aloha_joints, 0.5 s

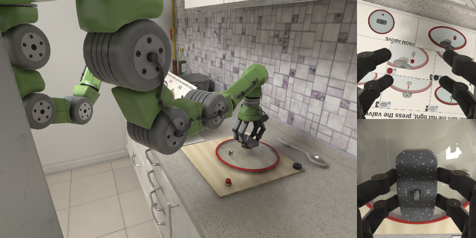R joints 7 21 53 28 135 127 -18, 616 -267 982, 0 0 -100, -82 57 0, 37, tips 18 -26 146, 18 27 146, -18 27 146, -18 -26 146. L joints 14 -7 65 81 136 150 4, 553 243 1133, 44 -18 -88, 36 93 0, 60, tips 18 38 146, 18 -38 146, -18 -38 146, -18 38 146. Torso joints 791. Base. Camera -212 -498 1429, 76 52 -39, 55 -84 -3
[0.245, -0.128, 1.134, 1.411, 2.374, 2.616, 0.063, 0.47, 0.018, 0.038, 0.146, 0.018, -0.038, 0.146, -0.018, -0.038, 0.146, -0.018, 0.038, 0.146, 0.130, 0.358, 0.930, 0.491, 2.353, 2.217, -0.306, 0.30, 0.018, -0.026, 0.146, 0.018, 0.027, 0.146, -0.018, 0.027, 0.146, -0.018, -0.026, 0.146, 0.791, 0.000, 0.000, 0.000]

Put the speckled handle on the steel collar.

[0.245, -0.128, 1.134, 1.411, 2.374, 2.616, 0.063, 0.48, 0.018, 0.038, 0.146, 0.018, -0.038, 0.146, -0.018, -0.038, 0.146, -0.018, 0.038, 0.146, 0.131, 0.364, 0.970, 0.473, 2.324, 2.263, -0.341, 0.36, 0.018, -0.031, 0.146, 0.018, 0.033, 0.146, -0.018, 0.032, 0.146, -0.018, -0.032, 0.146, 0.791, 0.000, 0.000, 0.000]
